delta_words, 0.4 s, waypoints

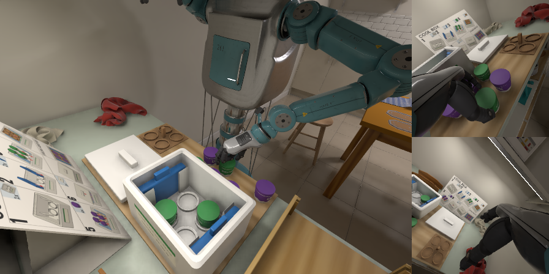R -125 6 682, 0 100 0, -75 0 -66, 96, tips 15 -12 123, 21 106 124, 4 106 125. L 110 432 471, -9 97 22, 93 0 37, 40, tips 15 -9 124, 15 -85 126, 6 -44 74. Camera 501, 4 59 81, 100 -8 0

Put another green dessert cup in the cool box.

R right 0 L left 1 down 11 close 7t500495500i500505500m500500500
